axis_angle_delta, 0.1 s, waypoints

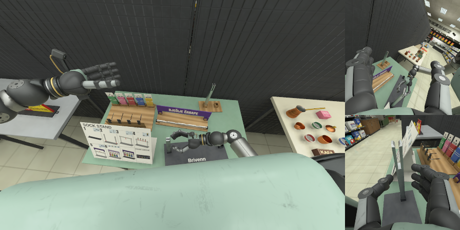R 327 -38 213, 12 94 -30, 99 -12 2, 40, tips 0 -30 145, 23 28 146, 0 28 146, -23 28 147. L 455 159 597, 29 -95 -7, -88 -30 38, 126, tips 0 76 145, 23 -74 147, 0 -74 147, -23 -74 147. Base. Head -6 59. Camera 121 -5 867, 51 -5 -86, -10 -99 0

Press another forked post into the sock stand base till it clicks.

right position: 2.4 -6.0 1.6; rotation: 0.03 0.00 -1.00 8.6; gripper: 4.1; thumb: 0.0 0.1 0.0; index: 0.0 0.0 0.0; middle: 0.0 0.0 0.0; ring: 0.0 -0.1 0.0
left position: 0.0 -0.1 0.0; rotation: 0.75 -0.65 0.09 0.1
